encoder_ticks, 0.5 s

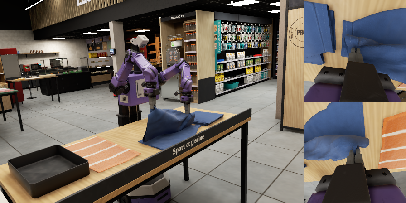R joints 147 -10 -23 86 45 -80 -1, 542 -330 1034, 0 0 -100, 0 -100 0, 7. L joints 120 5 49 76 -26 -78 74, 544 17 920, 0 -1 -100, 1 -100 1, 3. Torso joints 700. Base. Camera 1568 -1323 1361, -70 68 -20, 70 71 -7
3725,1939,1782,3026,2557,1134,2034,7,3412,2107,2610,2918,1754,1156,2885,3,700,0,0,2048

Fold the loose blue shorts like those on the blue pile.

3723,1939,1782,3024,2558,1133,2035,4,3411,2107,2610,2915,1755,1155,2884,0,700,0,0,2048
